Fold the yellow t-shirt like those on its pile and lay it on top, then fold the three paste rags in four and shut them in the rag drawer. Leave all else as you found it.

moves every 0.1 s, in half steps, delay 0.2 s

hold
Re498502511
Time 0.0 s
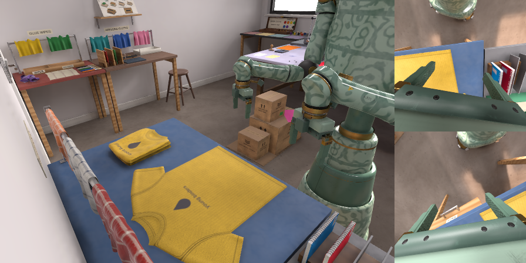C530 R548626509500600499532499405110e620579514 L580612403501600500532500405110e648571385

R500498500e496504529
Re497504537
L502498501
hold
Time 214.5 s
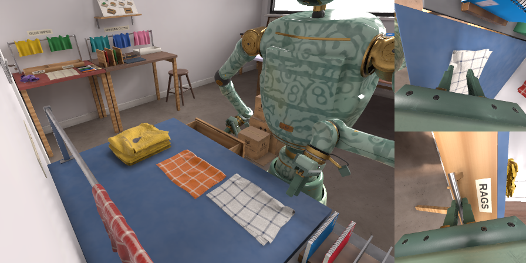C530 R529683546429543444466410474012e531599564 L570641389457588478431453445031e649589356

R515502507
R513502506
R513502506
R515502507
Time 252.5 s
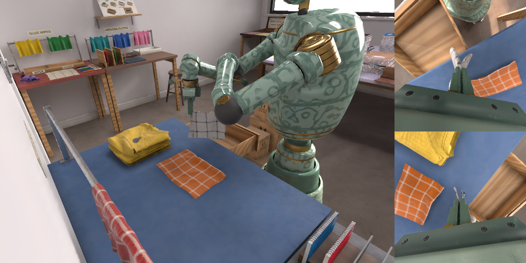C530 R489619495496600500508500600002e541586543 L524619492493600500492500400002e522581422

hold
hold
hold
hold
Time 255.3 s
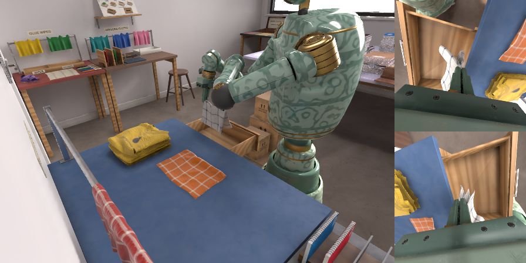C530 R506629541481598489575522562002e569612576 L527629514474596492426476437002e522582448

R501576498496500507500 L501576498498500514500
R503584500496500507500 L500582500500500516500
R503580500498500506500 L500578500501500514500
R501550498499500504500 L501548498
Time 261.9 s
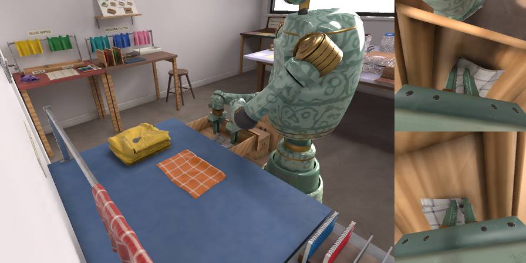C530 R522680554495600501577503564015e597624554 L544680527494600504423498436015e543605455

hold
R509498505500500500509 L509500505500500500509
R515496510500500500513 L516500512500500500514
R516496512 L517498514
R515494510 L512494511
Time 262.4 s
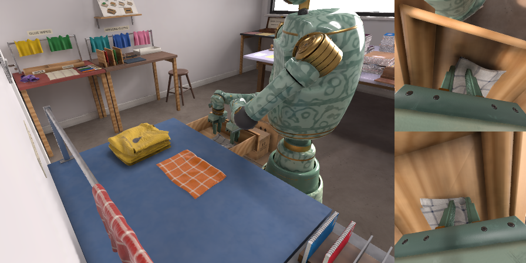C530 R524679555494600501577504564028e598624555 L546680529494600504423498436029e544606457

R513488509 L512488508
R509482508 L510482506
R505488504
L502496501
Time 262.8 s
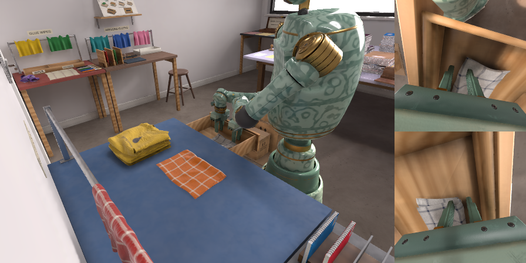C530 R526677557494600501577504564028e601624557 L548678531494600504423498436029e544606458

hold
hold
R500466500500500500503 L501466498e483488496
R498432499 L500434497500500500503
R494428498e483496541 L495428496
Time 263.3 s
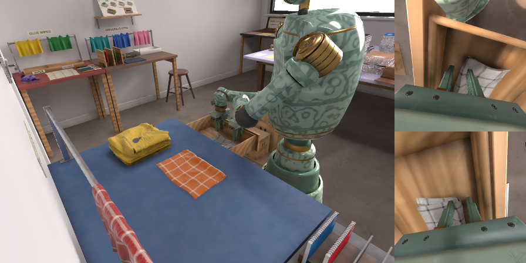C530 R526676557495600501577503564029e601624558 L549676531494600504423498436029e543605458

R491434495e475494541 L491432495
R484438488e463492537 L484436488
R473442479500500500503e451488532 L476442479
R464444471 L464444471
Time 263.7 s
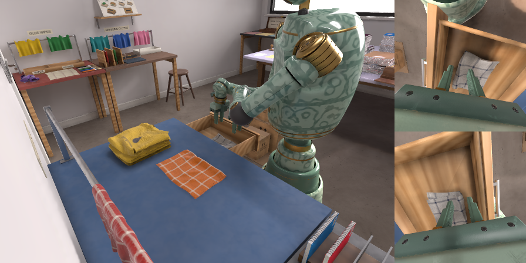C530 R525660556494600501577504564031e595623567 L547661530494600504423498436032e537600456

R456446465 L456446465498500499503
R447452457 L447450457
R446460456 L446456456
R467476471 L465474473
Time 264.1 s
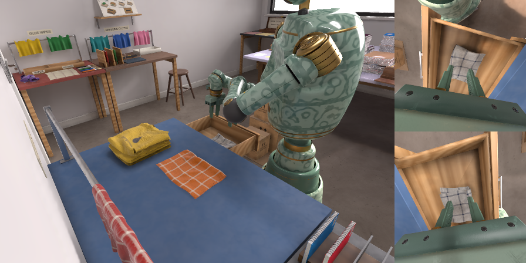C530 R514647548494600502577503564034e580619570 L537648522494600504423498436035e529593448

R489490491
L500498500
R502498501
hold
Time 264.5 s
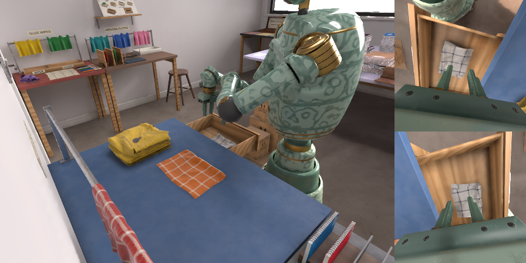C530 R510644544495600502577503564034e575617568 L533644518494600504423498436035e527591444

hold
hold
hold
hold
B501500502
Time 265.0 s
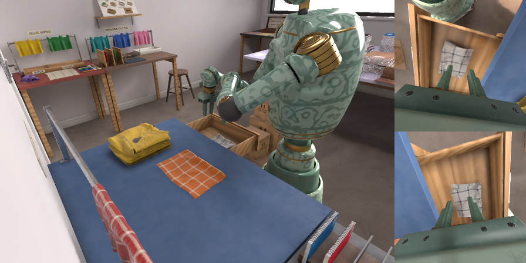C530 R510644544494600501577503564034e575617568 L532644518494600503423498436035e527591444

B502501510
B504502522
L500500497 B507504533
B510505543
B512506552
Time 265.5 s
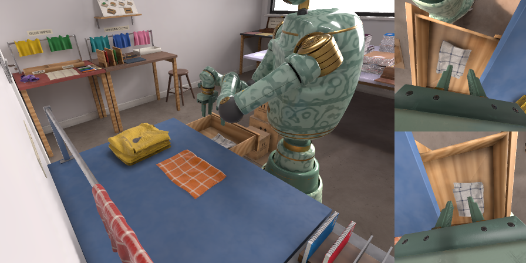C530 R506644539494600501574504568034e568617565 L530644514494600503426498432035e528591438

B513507561
B514508567
B515509571
B516509575
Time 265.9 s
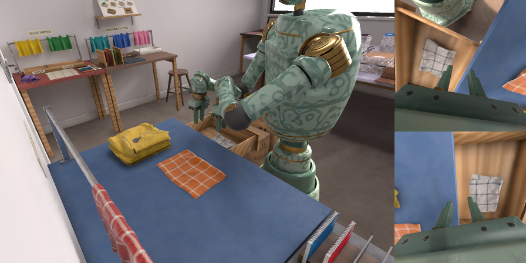C530 R495644517494600500561503579034e550617553 L522644496493600502439498421035e534591420

B517509576
B517509576
B516509574
B514508569
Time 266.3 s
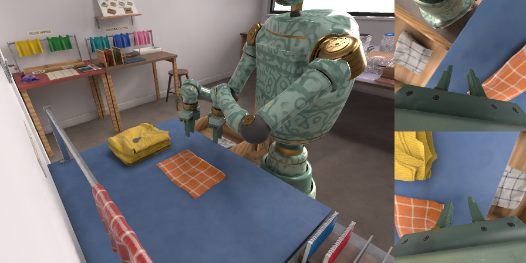C530 R485644485494600499541503591034e531617532 L517644471493600501459498409035e546591400

B513507563
B512506556
B511506547
B509505537
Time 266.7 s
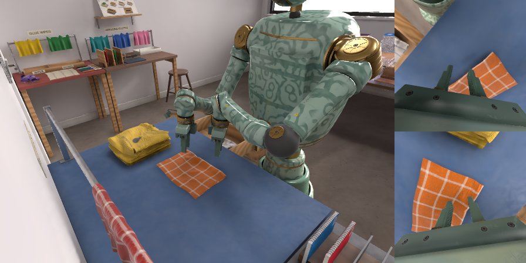C530 R484644455495600498521503598034e519617512 L517644449493600499479498402035e560591385

B506503527
B503501515
hold
hold
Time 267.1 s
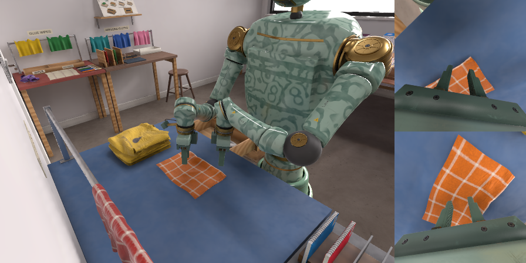C530 R485644440495600497511503599034e515617503 L519644437493600499489498401035e566591380

hold
hold
hold
Re488496508
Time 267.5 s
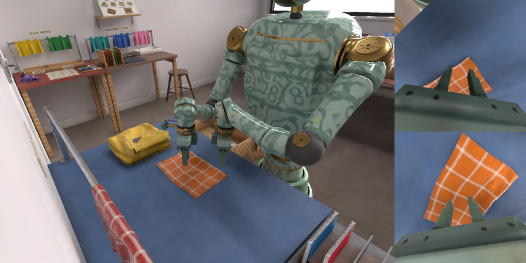C530 R485644440495600497511503599034e515617503 L519644437493600498489498401035e566591380

Re478492513
R491498498500494500500 L498500509500494500500
R477498493501482498500 L493500520499484502500
R468496491503474497500 L491498529499476504500
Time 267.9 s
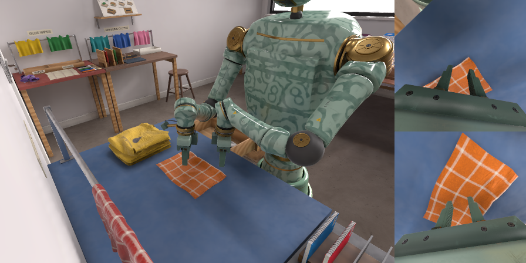C530 R485644440495600497510503599034e512616504 L519644437493600498490498401035e566591380

R468496491503474497500 L489498531499474504500
R473496492501474498500 L489500528499474502500
R475498492501472498500 L490500526499474502500
R478498492501472498500 L490498526500476503500
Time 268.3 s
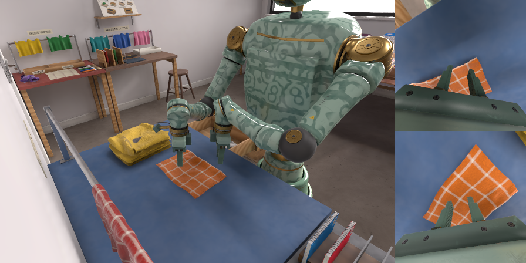C530 R478644438497600498491501600034e506612501 L517644443492600496508496400035e561590386

R482498493501474498500 L489498525500476503500
R485498495503474497500 L489500525499474504500
R490498496501474498500 L490500523499474504500
R494498495500474500500 L487500521500474503500
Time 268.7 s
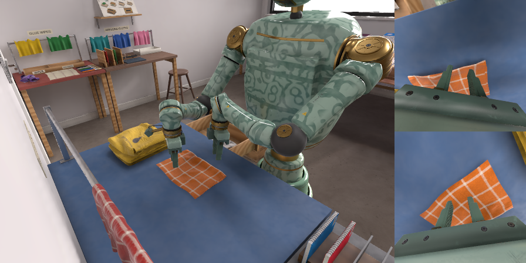C530 R473644436499600500471500596034e503609499 L514644449491599494527496404035e558590392

R497500492500474500500 L481500518503474503500
R499502489500474500500 L476500516503474503500
R502502486500476500500e503498487 L470502513503474503500
R503502484500476500500e507500482 L464502511503474503500
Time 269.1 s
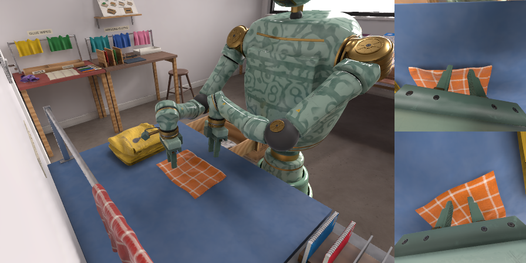C530 R472644435500600500452500588034e501608498 L511645453491599492546497411035e556589398

R504502483500476500500e502496486 L464502508503474503500
R503502487500482500500e495494493 L475502505503480503500
Re496498499 L487500502
R501500498
